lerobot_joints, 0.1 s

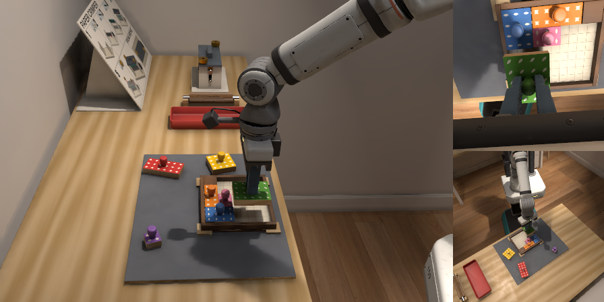R joints 6 21 110 0 48 -26, 539 -53 99, 1 1 -100, 32 -95 0, 16. Torso joints 430. Camera 428 635 639, 20 -81 -55, -96 -26 4
{"j1.pos": 6.4, "j2.pos": 21.2, "j3.pos": 110.4, "j4.pos": 0.5, "j5.pos": 48.0, "j6.pos": -25.6, "grip.pos": 15, "t1.pos": 430.0}

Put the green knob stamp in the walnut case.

{"j1.pos": 6.7, "j2.pos": 22.2, "j3.pos": 112.2, "j4.pos": 0.4, "j5.pos": 45.5, "j6.pos": -25.9, "grip.pos": 0, "t1.pos": 430.0}
